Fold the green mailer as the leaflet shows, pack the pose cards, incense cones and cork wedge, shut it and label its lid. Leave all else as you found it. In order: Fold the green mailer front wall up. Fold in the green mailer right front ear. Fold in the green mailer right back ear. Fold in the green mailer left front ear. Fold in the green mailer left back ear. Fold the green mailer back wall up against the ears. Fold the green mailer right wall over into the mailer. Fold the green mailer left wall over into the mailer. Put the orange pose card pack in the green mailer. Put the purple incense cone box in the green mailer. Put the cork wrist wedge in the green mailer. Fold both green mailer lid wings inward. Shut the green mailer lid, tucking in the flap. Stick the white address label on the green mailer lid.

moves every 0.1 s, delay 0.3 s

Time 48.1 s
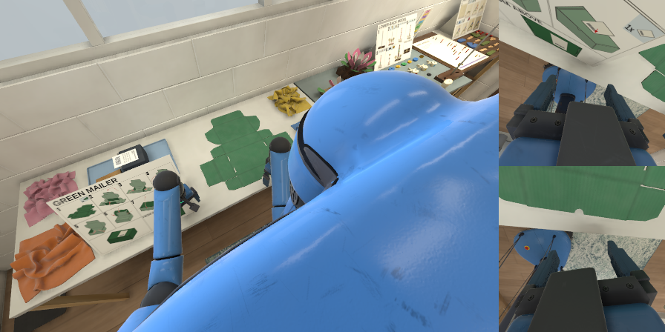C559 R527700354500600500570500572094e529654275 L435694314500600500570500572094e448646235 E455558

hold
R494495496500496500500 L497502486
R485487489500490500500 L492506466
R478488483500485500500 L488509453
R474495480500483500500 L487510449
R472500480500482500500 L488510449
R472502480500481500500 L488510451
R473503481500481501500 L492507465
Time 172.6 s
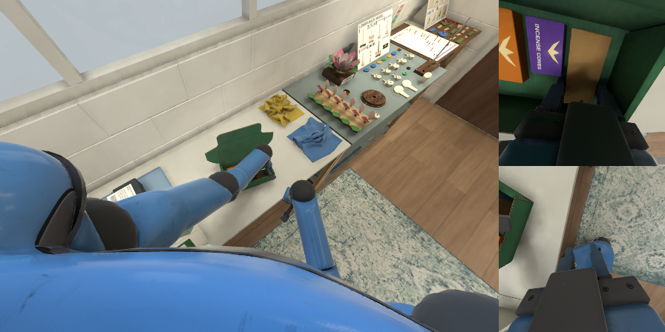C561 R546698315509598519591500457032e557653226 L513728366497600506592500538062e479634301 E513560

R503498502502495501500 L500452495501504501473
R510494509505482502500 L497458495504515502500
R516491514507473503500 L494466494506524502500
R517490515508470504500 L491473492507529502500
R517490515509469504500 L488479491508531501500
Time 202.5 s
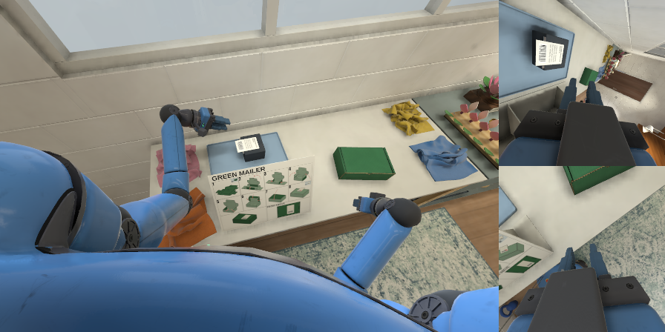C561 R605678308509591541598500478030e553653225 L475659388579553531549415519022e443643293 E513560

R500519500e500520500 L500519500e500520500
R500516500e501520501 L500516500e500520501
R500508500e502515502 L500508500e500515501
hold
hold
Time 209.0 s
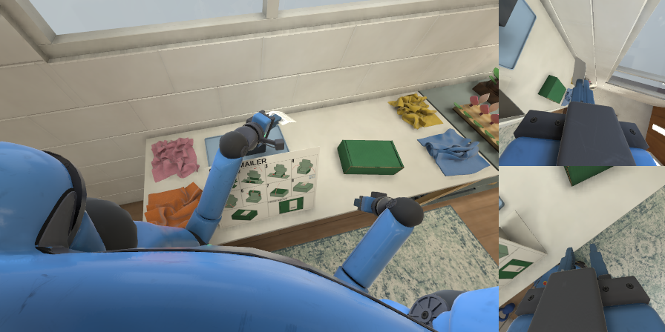C561 R605676308510591541598500478030e554653226 L523623364558534575524406524000e458652265 E513560

B503478505
B504472506
B504467507
B504463508
B505458510
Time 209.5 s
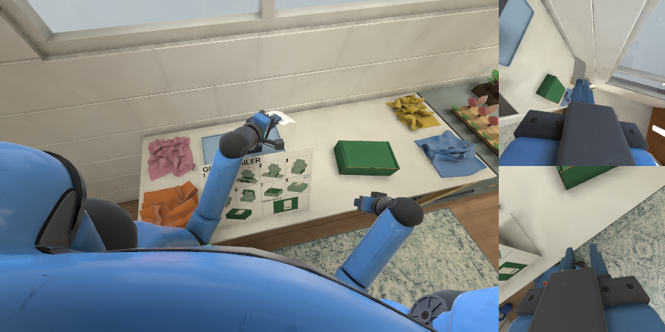C561 R606676308510591541598500478030e554653226 L523623364558533575524406524000e458652265 E513560

B506454511
B507451511
B507447511
B507443513
B507441514
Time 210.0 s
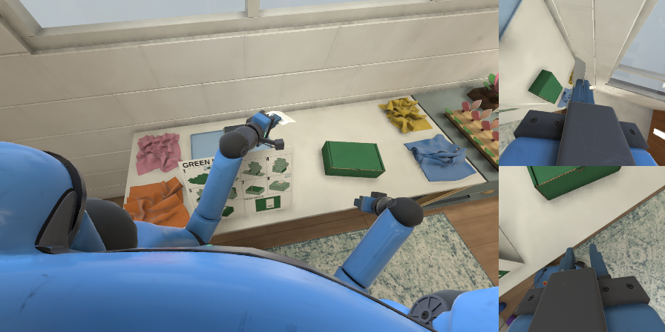C561 R605676308510591541598500478030e554653226 L523623364558533575524406524000e458652265 E513560

B508439514
B508438514
B508437514
B509437514
B509436514
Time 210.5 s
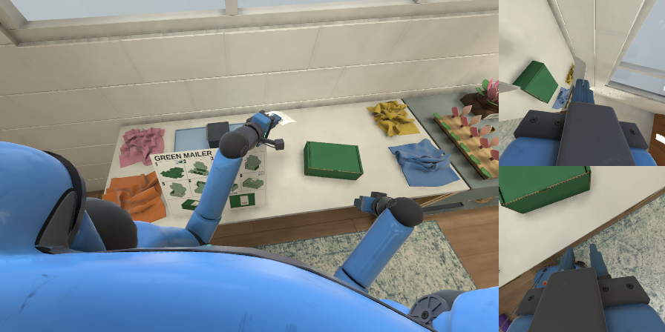C561 R605676308510591541598500478030e554653226 L523623364558534575524406524000e458652265 E513560

B508437514
B508438514
B508439514
B508441514
B507444513
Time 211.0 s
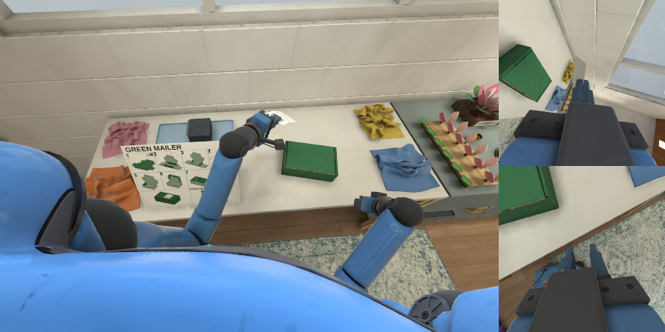C561 R605676308509591541598500478030e553653226 L523623364558534575524406524000e458652265 E513560

B507447512
B506450511
B506454510
B505458509
B505463509
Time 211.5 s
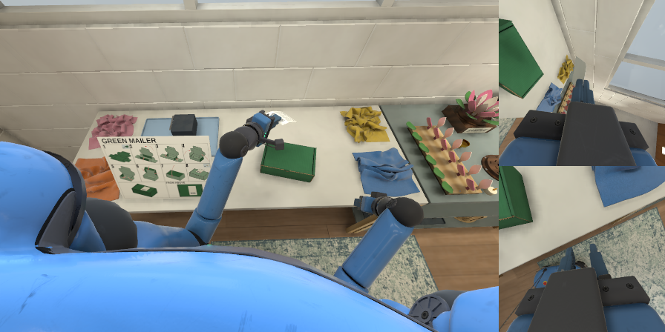C561 R605677308509591541598500478030e553653226 L523623364557534575524406524000e458652265 E513560

B504468508
B503473506
B503478505
B502483504
B501488502
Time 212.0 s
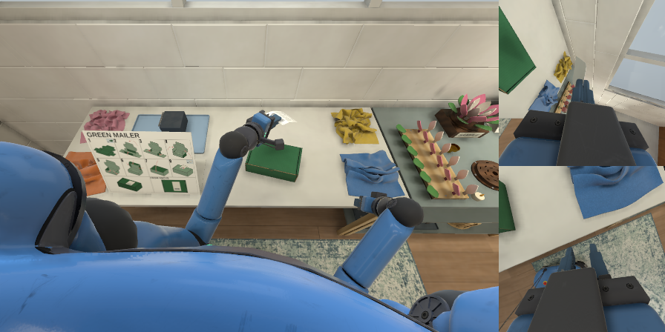C561 R605677308509591541598500478030e553653226 L523623364557534575524406524000e457652265 E513560

B501494501
hold
hold
hold
hold
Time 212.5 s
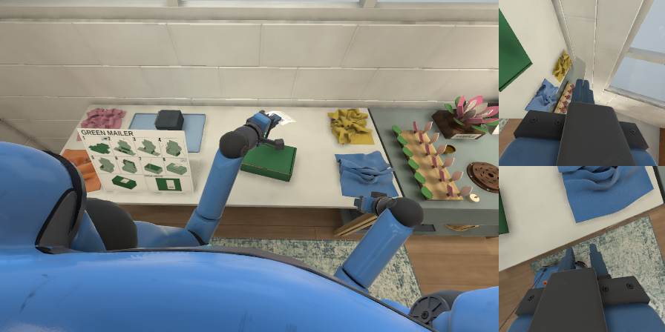C561 R605677308509591541598500478030e553653226 L523623364557534575524406524000e457652265 E513560

hold
hold
hold
hold
R497499503500499500496 L499503500500499500500
